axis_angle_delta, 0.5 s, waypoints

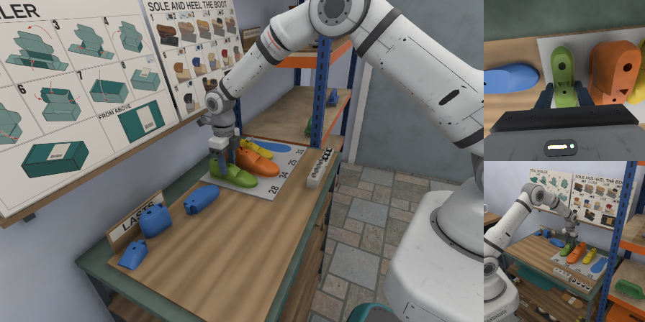R 679 99 64, 0 0 -100, 24 -97 0, 44. Base. Camera 145 565 501, 61 -61 -51, -73 -68 -7

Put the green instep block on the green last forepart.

position: 0.0 0.0 -0.2; gripper: 5.9
base: 0.0 0.0 0.0
